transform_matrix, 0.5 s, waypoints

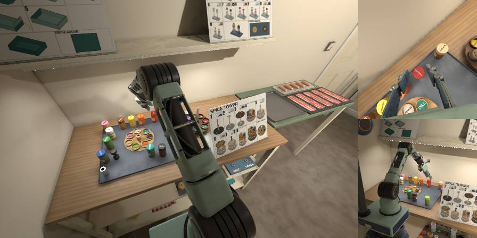R 757 20 991, 43 -26 -87, -51 -86 1, 54. Base. Head -20 43. Camera -2 106 1577, 69 -25 -68, -35 -94 0
matrix: 0.750 -0.506 0.426 0.757 -0.435 -0.863 -0.257 0.020 0.498 0.007 -0.867 0.991; gripper: 0.054
base: 0.000 0.000 0.000
head: -0.354 0.745

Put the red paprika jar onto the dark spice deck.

matrix: 0.750 -0.503 0.429 0.758 -0.433 -0.864 -0.255 0.020 0.499 0.005 -0.867 0.945
head: -0.352 0.745
